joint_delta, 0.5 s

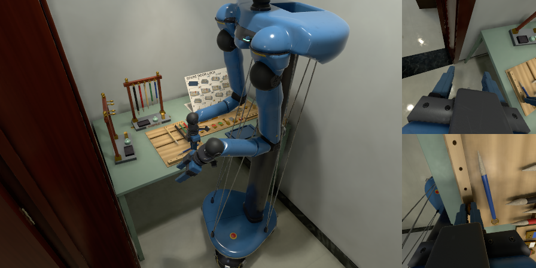R joints -15 -23 109 0 -86 -1, 283 -162 855, 0 0 -100, 28 -96 0, 11. L joints 16 -21 135 24 -79 -24, 420 222 1063, 62 -23 -75, -23 -97 11, 62. Torso joints 822. Base. Camera 490 962 1851, -17 -77 -61, -97 23 -1

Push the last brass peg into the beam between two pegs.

R500494540500466500490 L500500500500500500499 B500500500
